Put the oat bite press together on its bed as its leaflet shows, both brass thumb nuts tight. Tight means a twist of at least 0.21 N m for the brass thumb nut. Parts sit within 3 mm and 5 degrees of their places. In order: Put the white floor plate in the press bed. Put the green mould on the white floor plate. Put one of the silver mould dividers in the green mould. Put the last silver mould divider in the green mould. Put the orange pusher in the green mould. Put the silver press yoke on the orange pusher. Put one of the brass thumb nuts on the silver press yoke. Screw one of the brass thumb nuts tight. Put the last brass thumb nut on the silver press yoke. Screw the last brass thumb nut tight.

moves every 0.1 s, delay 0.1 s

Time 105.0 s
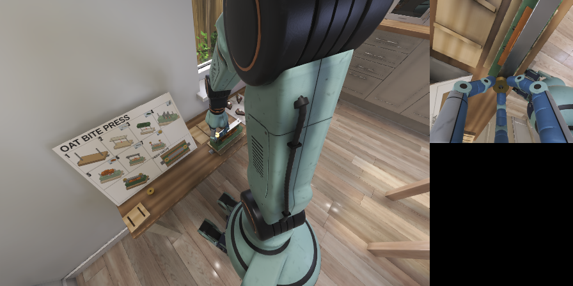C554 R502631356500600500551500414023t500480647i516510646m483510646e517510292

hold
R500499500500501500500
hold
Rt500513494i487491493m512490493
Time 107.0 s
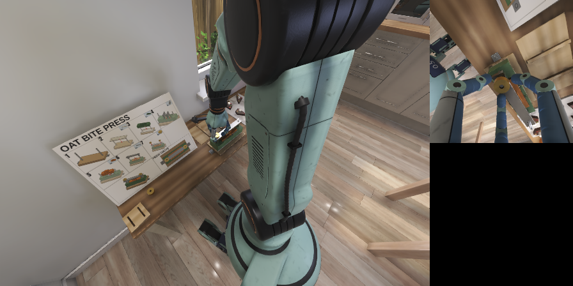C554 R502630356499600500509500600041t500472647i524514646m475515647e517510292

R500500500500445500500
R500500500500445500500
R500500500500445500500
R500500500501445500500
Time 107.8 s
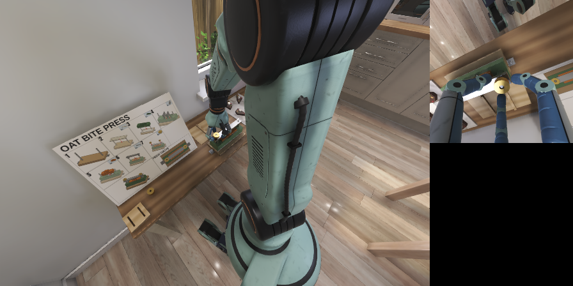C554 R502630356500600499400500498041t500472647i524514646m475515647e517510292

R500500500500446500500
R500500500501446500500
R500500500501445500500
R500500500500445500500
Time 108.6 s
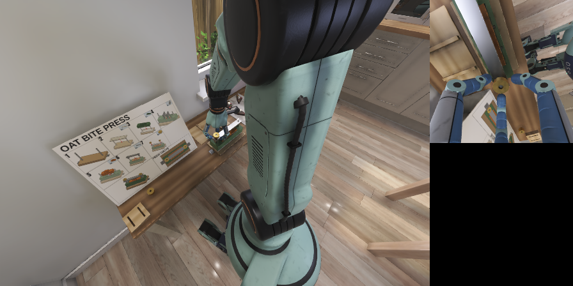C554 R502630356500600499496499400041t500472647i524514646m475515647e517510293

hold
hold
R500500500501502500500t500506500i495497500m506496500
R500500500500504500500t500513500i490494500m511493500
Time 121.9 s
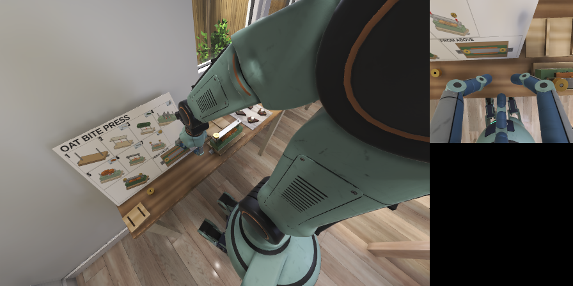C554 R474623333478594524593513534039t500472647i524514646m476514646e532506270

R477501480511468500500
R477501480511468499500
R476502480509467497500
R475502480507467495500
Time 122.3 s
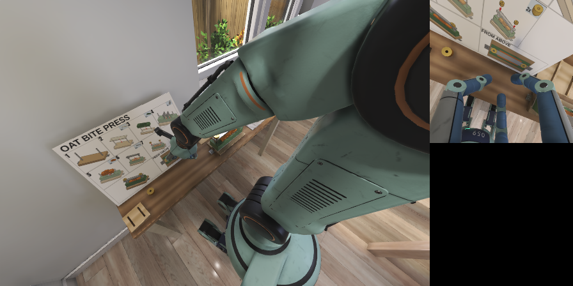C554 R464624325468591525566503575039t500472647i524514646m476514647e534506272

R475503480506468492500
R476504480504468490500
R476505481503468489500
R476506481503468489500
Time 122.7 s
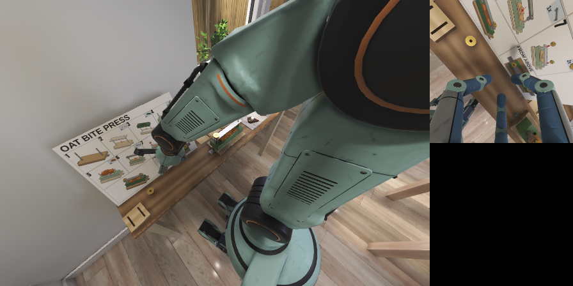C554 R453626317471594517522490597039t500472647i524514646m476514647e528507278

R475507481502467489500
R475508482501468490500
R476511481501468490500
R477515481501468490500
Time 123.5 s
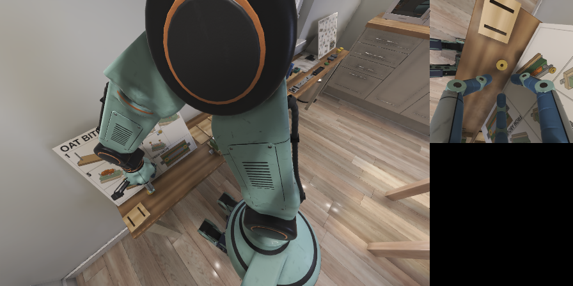C554 R434640301494600500428496569039t500472647i524514646m476514647e498515288

R493528494499480495500
R498519498499488497500
R500508500499495499500
hold
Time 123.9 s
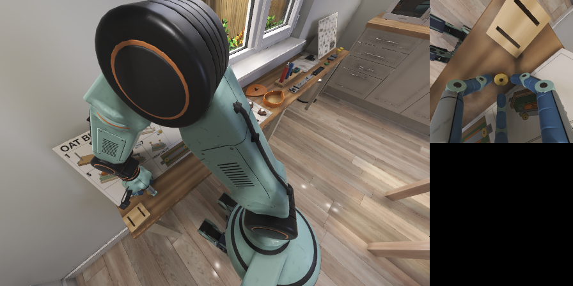C554 R432648299500600498415501553039t500472647i524514646m476514647e489520289

hold
hold
hold
R500507500
R500514501501500500500
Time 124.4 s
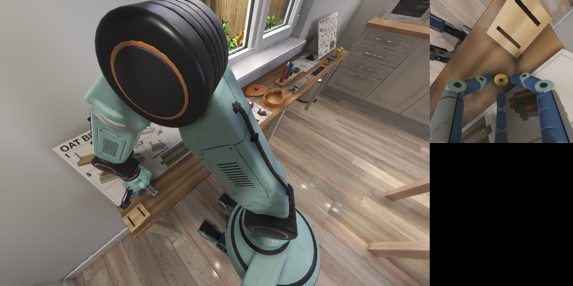C554 R432648299500600498415501553039t500472647i524514646m476514647e488521290

R499516501
R500513500
R500508499
hold
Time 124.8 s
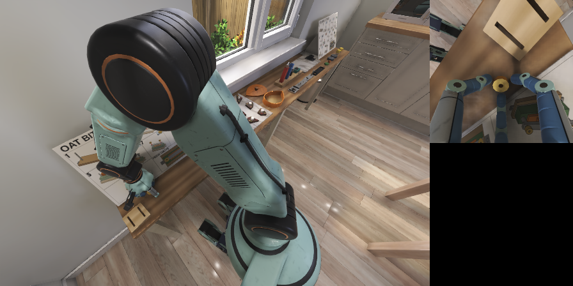C554 R433655299500600499415501553039t500472647i524514646m476514647e485523290

R500500500
hold
Rt500506500i495497500m505497500
Rt500512500i490494500m510494500
Ri490494500
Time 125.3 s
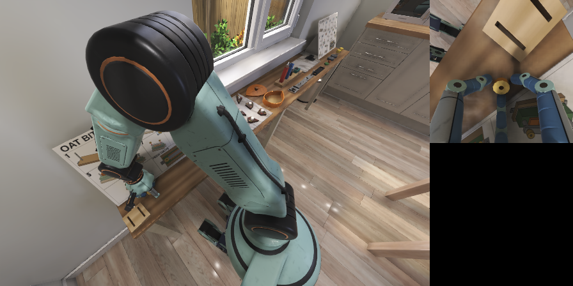C554 R432655299500600499415501553034t500475647i522513646m478513647e485523290

Rt500504498i495497498m505497498
Rt500506495i491495494m510494494
Rt500511493i485492490m516491490
Ri485492492
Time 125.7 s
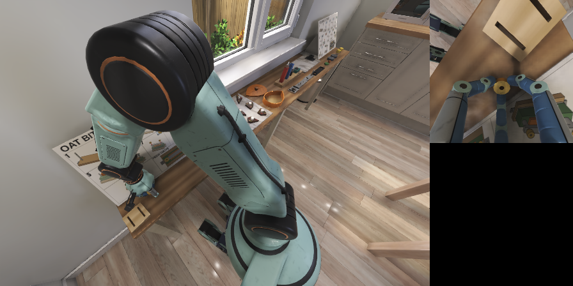C554 R432655299500600499415501553024t500480646i518510646m483510646e485523290

Ri486493493m515492492
hold
hold
R500487501500498500500
R503472502500496501500
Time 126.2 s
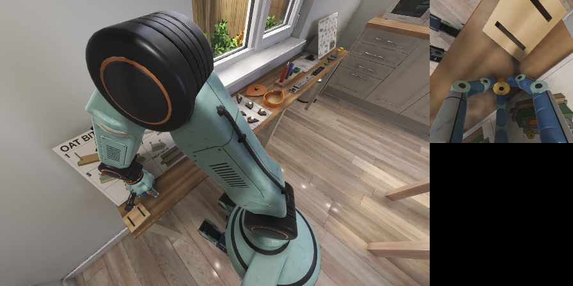C554 R433654299500600499415501553023t500481645i517509645m483510646e486522290

R510462508500492501500
R518457515500489500500
R526461523500487499500
R533468529500485499500
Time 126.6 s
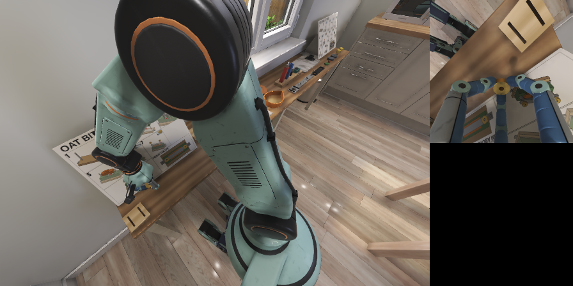C554 R438637304499600499409499541023t500481645i517509645m483510646e502514288

R537476532501485499500
R539481534501484499500
R540486534500483499500
R541489535501483499500
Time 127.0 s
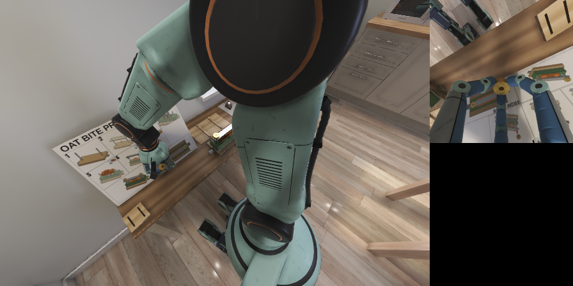C554 R454627318499600499402499518023t500481645i517509645m483510646e515509285

R542492536501483499500
R543494537501482499500
R543496537501481499500
R542497537501481499500
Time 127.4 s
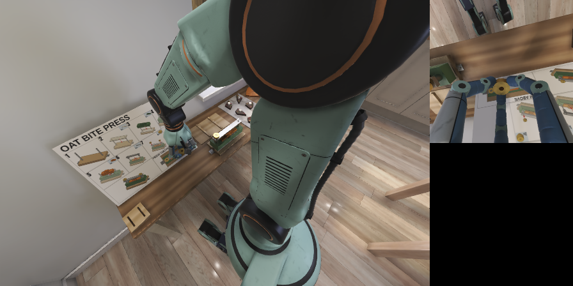C554 R472624333498600498400498491023t500481645i517509645m483510646e520508283

R542498537501482499500t500510496i486494494m514491492
R542499537501482499500
R543500537501482499500
R543501536501483499500
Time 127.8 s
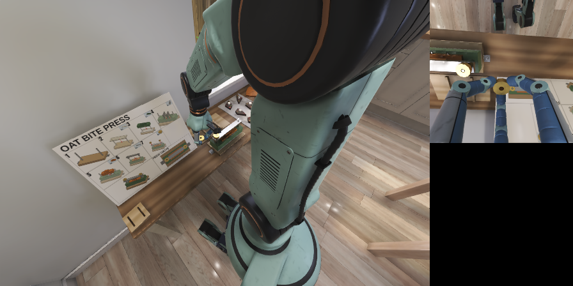C554 R490623349498600498407497464023t500481645i517509645m483509646e518509286

R543501537501483499500
R543501537501483499500
R543502537501484499500
R543502536501485499500
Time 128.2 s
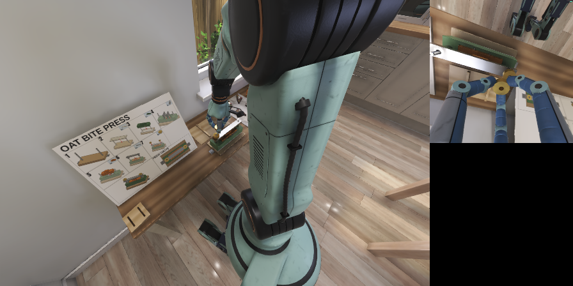C554 R509623365498600498419497441023t500481646i517509646m482509646e518511296

R542503536501486499500
R540504535501487499500
R533506528501490499500
R522508519501494499500
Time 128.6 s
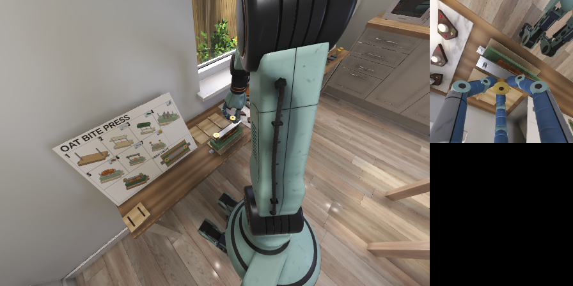C554 R526624380498600498433497426023t500480646i517509646m482509646e521515308

R511506510501497499500
R504503503
hold
hold
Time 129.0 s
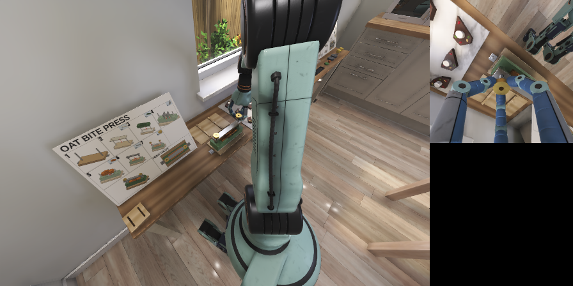C554 R530626383498600499436498424023t500480646i517509646m482509646e522516311

hold
R500501500
R501503500
R501505500501499499500
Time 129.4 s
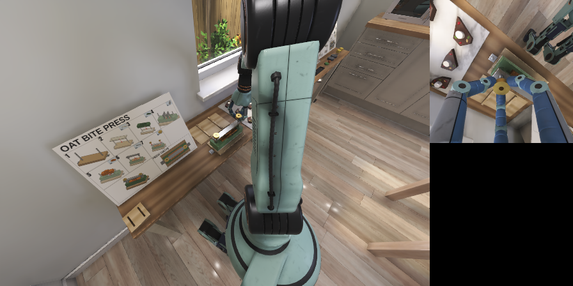C554 R530626383499600499436498424023t500480646i517509646m482509646e522516311

R500505500
R500505500i487493493m516492491
R500505500
R500505500
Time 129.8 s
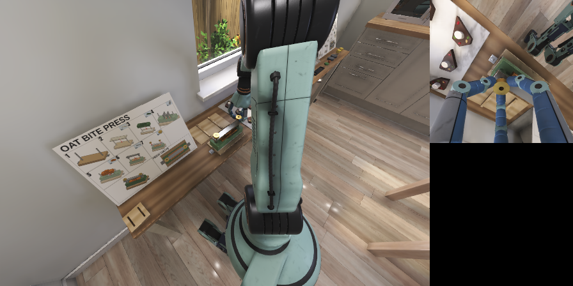C554 R531629383500600500436500423023t500480646i517509645m483509646e522517312

R500505500
R500505500
hold
R500500500
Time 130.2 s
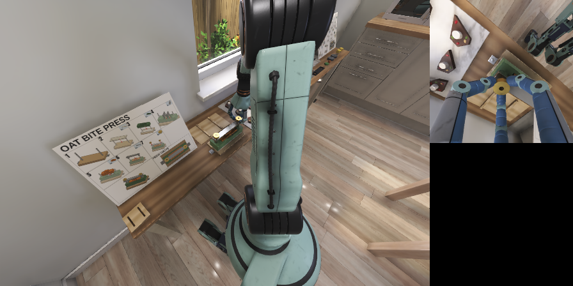C554 R531631383500600500436500423023t500481646i517509645m483509646e522517313

hold
hold
Rm514491492
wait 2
R500500500500502500500
R500500500500514500500
R500500500500528500500
R500500500500541500500
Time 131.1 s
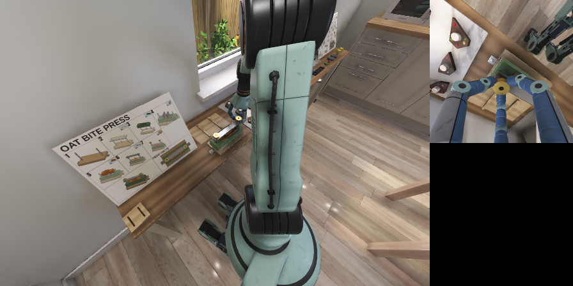C554 R531630383500600500425500433023t500481646i517509645m483509646e522517313

R500500500500550501500
R500500500500555501500
R500500499499555500500i486495494
R500500499499555500500
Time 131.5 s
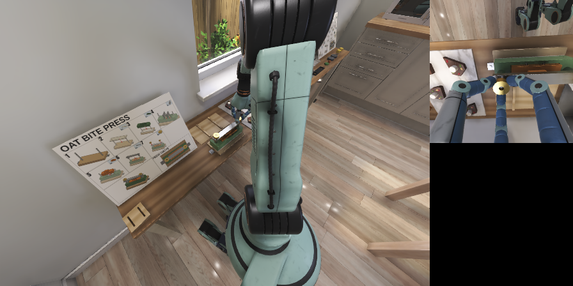C554 R530631383499600500400499503023t500481646i517509645m483510646e522517313

R500500500500555500500
R500500500500555500500
R500500500500555501500
R500500500500555501500
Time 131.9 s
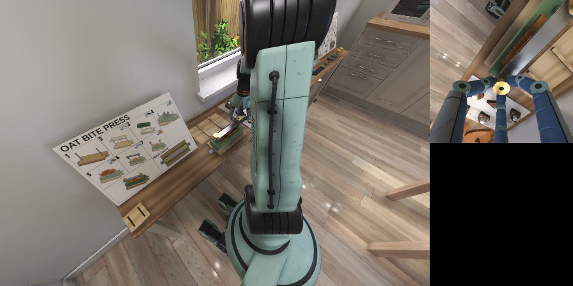C554 R530631383500600500435500576023t500481646i517509646m483510646e522517313

R500500500500555500500
R500500500499555500500
R500500500499555500500
R500500500500555500500
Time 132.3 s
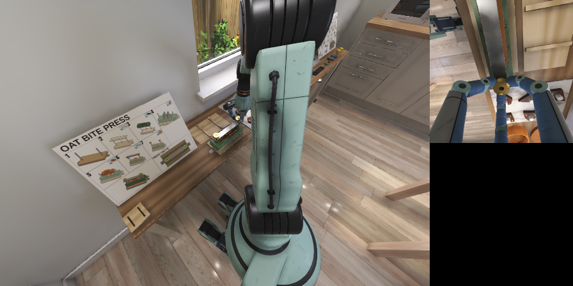C554 R530631383499600499513501599023t500481646i517509646m483510646e522517313

R500500500500555500500
R500500500500555500500
R500500500500556500500
R500500500500555500500i485495493m514490492
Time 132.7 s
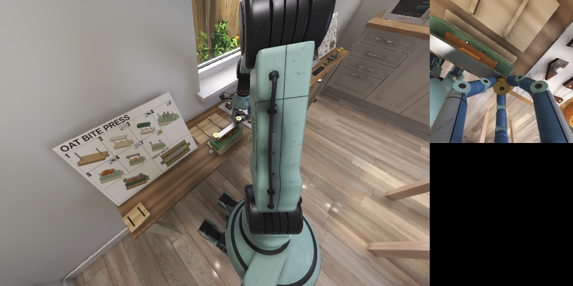C554 R530631383500600499582501557023t500481646i517509646m483510646e522517313

R500500500500555500500
R500500500500554500500
R500500500500555500500
R500500500500555500500
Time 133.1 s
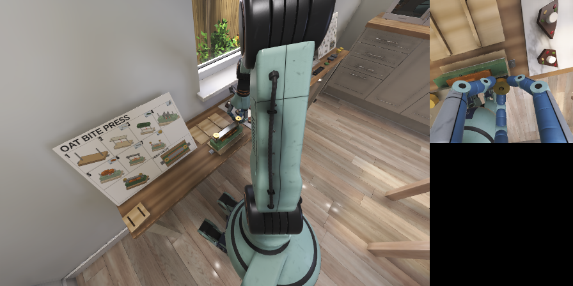C554 R530631383499600500597500477023t500481646i517509646m483509646e522517313

R500500500500556500500
R500500500500556500500
R500500500500553500500
R500500500500546500500
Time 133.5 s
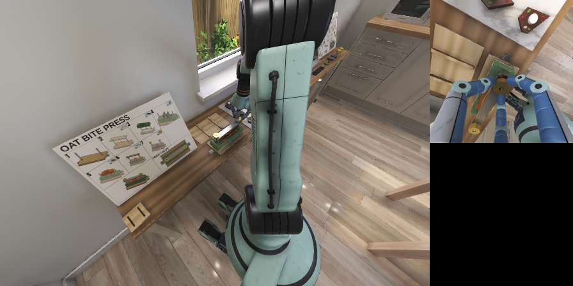C554 R530631383500600500548500412023t500481646i517509646m483509646e522517313

R500500500500537500500
R500500500500521500500
R500500500500507500500
hold
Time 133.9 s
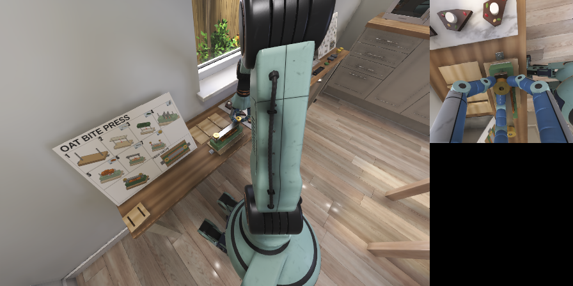C554 R531631383500600500505500400023t500481646i517509645m483509646e522517313

hold
R500500500500499500500t500505498i493497497m507495496
R500500500500494500500t500501500i499500500m501500500
R500500500500474500500t500498500i502501500m498501500
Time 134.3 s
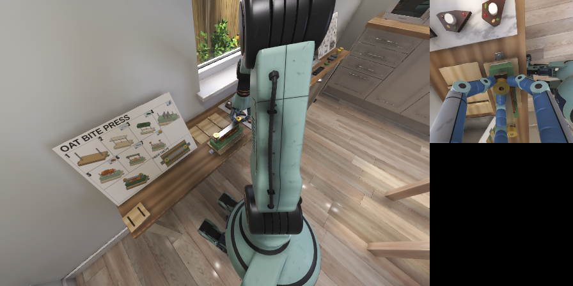C554 R531631383500600500509500400024t500480646i517510646m482509646e522517313

R500500499500455500500t500496500i504502500m497502500
R500500499500447500500t500493500i506503500m495504500
R500499500500446500500t500493500m495504500
R500499500500445500500i504502501
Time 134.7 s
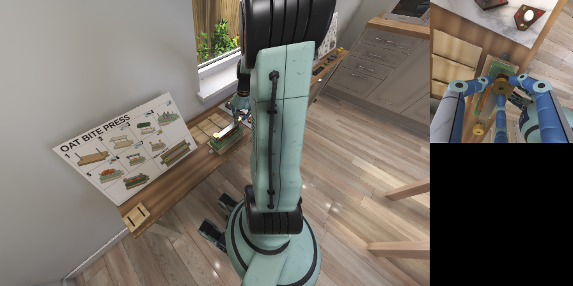C554 R531631383500600500574500433036t500473646i522513646m477513646e522517313

R500499500500445500500t500498501
R500499500500445500500i501501501m499501501
R500499500500445500500i501501500
R500500500500445500500
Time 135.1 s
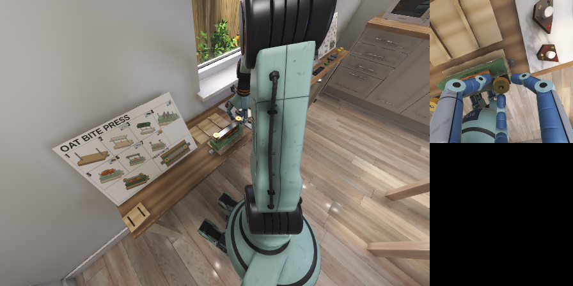C554 R531630383500600499600500510041t500471647i524514647m475514647e522517313

R500500500500445500500
R500500500500445500500
R500500500500446500500
R500500500500445500500
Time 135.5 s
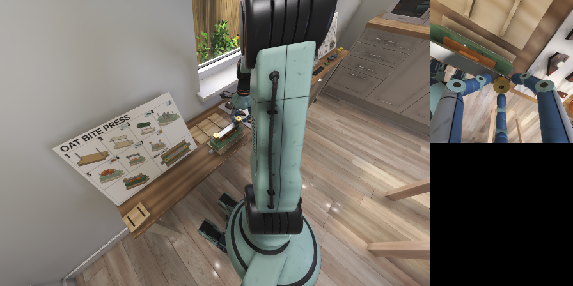C554 R531630383500600500560500580042t500471647i525514646m475515647e522517313

R500500500500445500500
R500500500500445500500
R500500500500445500500
R500500500500445500500
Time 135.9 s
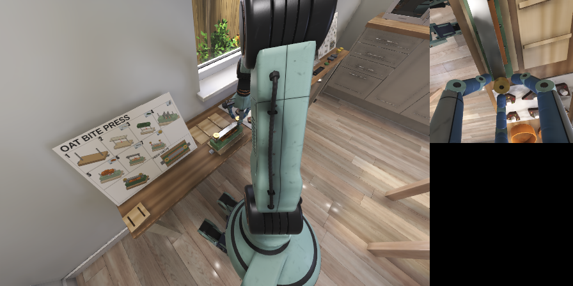C554 R531630383499600500481500598042t500471647i525514646m475515647e522517313

R500500500500446500500
R500500500500446500500
R500500500500445500500
R500500500500445500500
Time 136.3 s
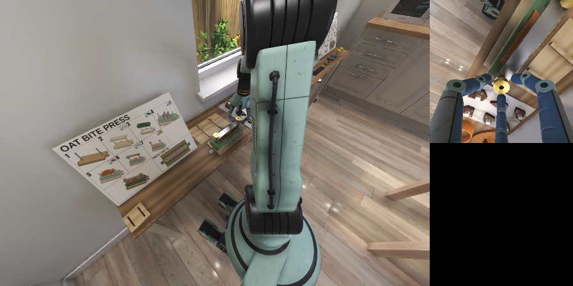C554 R530630383499600499415499552042t500471647i525514646m475515647e522517313

R500500500500445500500
R500500500501446500500
R500500500501445500500
R500500500500445499500
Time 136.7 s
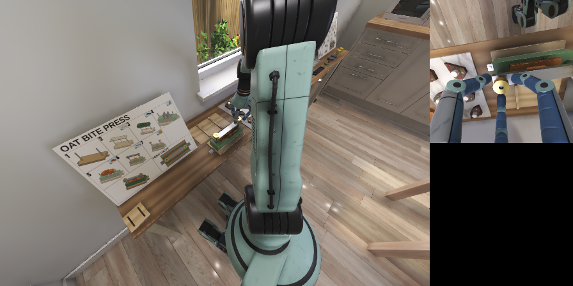C554 R530630383499600500404499471042t500471647i525514646m475515647e522517313

R500500500500446499500
R500500500500445500500
R500500500501449500500
R500500500501468500500
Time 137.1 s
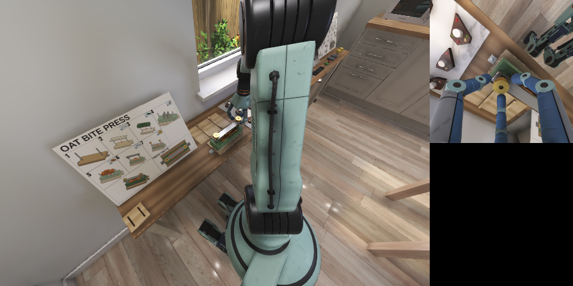C554 R531630383500600500454499411042t500471647i525514646m475515647e522517313

R500500499500489500500
hold
R500500500
Rt500507499i495497500m506497499
R500500500500502500500t500513499i490494500m511494499
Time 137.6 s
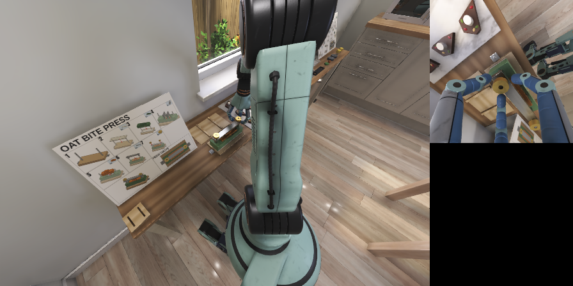C554 R531630383499600500463499407040t500473647i524514646m476514647e522517313

R500500500500504500500t500512500i490494500m511494500
R500500500500506500500t500501499i498499499m502499499
R500500499500511500500t500505496i495497496m506496496
R500501499500528500500t500511493i488493492m513492491
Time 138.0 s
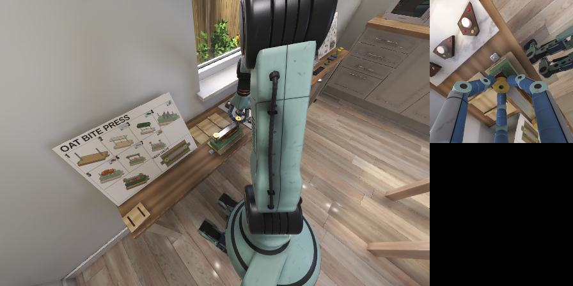C554 R531630383500600500454500411026t500478646i518510646m482511646e522517313

R500500500500546500500t500509496i491495495m510493494
R500500500499553500500t500509496i490496495
R500499500500555501500t500510496i488496495m511491494
R500499500500555500500t500512495i487495494m512490493
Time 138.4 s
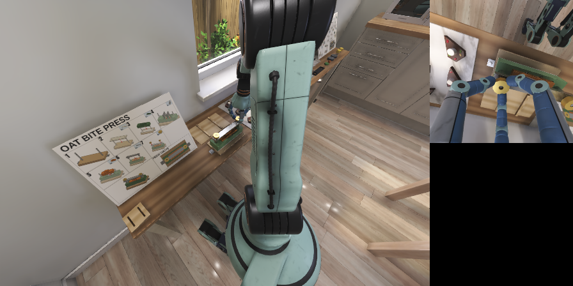C554 R530630383499600500406499466024t500480645i517509645m484511645e522517313

R500500500500556500500i486494493m513489492
R500500500500555500500
R500499500500556501500
R500499500500556501500
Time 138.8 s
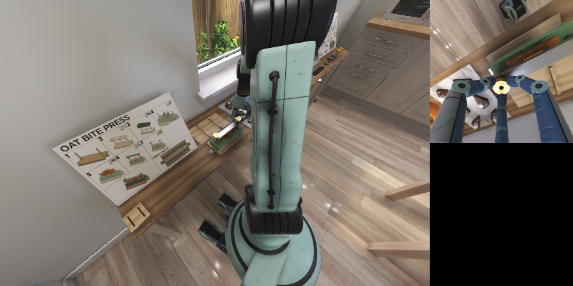C554 R530630383499600500412500548023t500480645i517509645m483511645e522517313

R500499500499555500500
R500499500499555500500
R500500500500555500500i486494493m513488492
R500499500500555500500
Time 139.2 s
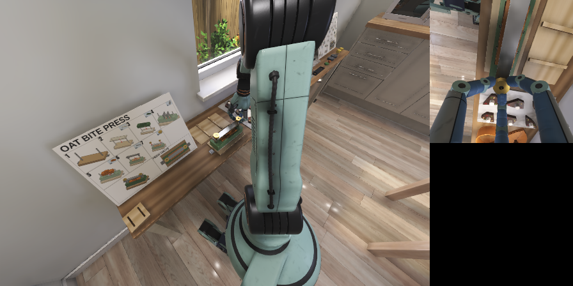C554 R530630383500600499477501597023t500480645i517509645m483511645e522517313

R500499500500555500500
R501500500500555500500
R501499500500554500500
R501499499500555500500
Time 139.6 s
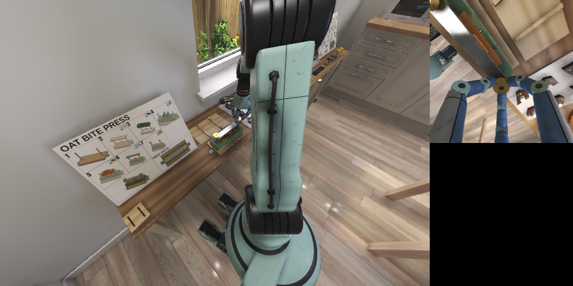C554 R530630383500600499556501583023t500480645i517509645m484511645e522517313

R500500499500556500500i485495493m512487492
R500500499500556500500
R501499499500555500500
R501499499500555500500
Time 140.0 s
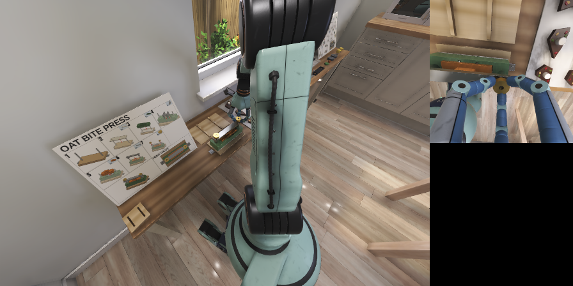C554 R530630383499600499599501513023t500480646i517509645m483510645e522517313

R500500499500555500500
R500500499500555500500
R500499499500555500500
R500499499500555500500
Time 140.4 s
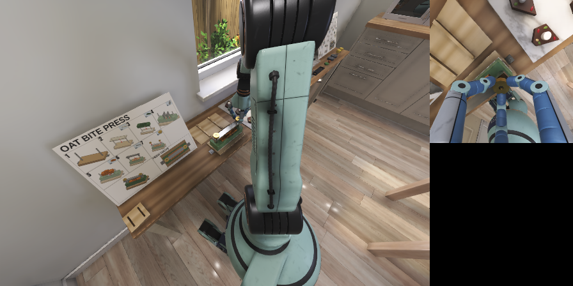C554 R531630383499600500576500435023t500480646i517509645m483510645e522517313

R500500499500555500500
R499500499500550500500
R499499499500542500500
R499499499499525500500
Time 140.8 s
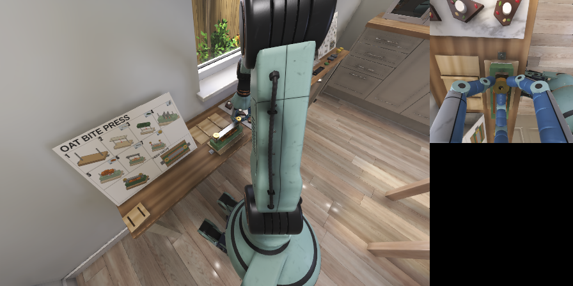C554 R531631383499600500512500401023t500480646i516509645m483510645e521517313

hold
R499500500500501500500t500512494i487496494
hold
hold
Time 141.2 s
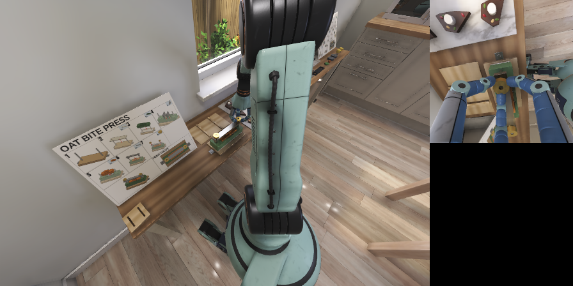C554 R531631383499600500504500400023t500480645i516509645m483510645e522517313

R499499499500498500500t500509496i490496496m510491494
R499499499500493500500t500503499i496499499m503497498
R499499500500474500500t500499500i501501500m499501500
R499499500500454500500t500497500i503501500m497502500
